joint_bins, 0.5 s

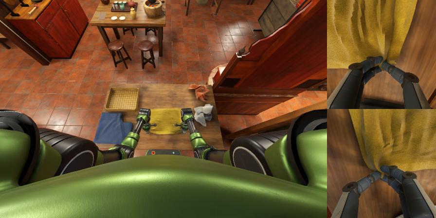R joints -8 -3 74 4 -109 6, 337 -178 820, 2 0 -100, 100 4 2, 0, tips 0 -9 142, 12 6 145, -12 3 146. L joints -14 -3 73 9 -108 14, 334 140 820, 2 0 -100, -100 -1 -2, 0, tips 0 8 144, 12 -5 146, -12 -3 146. Torso joints 830. Base. Head 0 66. Camera 91 0 1813, 41 0 -91, 0 -100 0

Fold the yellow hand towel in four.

128 125 131 128 128 128 108 128 82 144 128 170 138 128 175 140 127 125 131 129 128 129 108 128 177 146 128 82 140 128 81 140 128 128 128 128 128 128
